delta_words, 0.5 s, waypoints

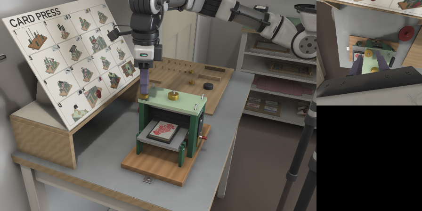R -26 346 736, 0 100 -1, 1 1 100, 39. Base. Camera 550, 2 48 88, 100 -4 0

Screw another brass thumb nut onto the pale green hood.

R right 38 up 5 away 90 ccw 14 B501500500
